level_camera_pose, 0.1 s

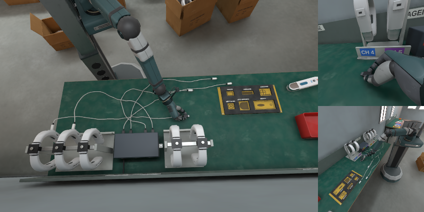R 128 980 278, 74 67 -6, -8 0 -100, 4, tips 16 33 124, 15 60 126, 6 44 71. Base. Camera 989, -3 94 33, 100 3 0
R532745320574567494492500400004t500500500i500500500m500500500 B500500500

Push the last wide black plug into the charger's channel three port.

R532746320574567494492500400000t501520493i504479492m500500496
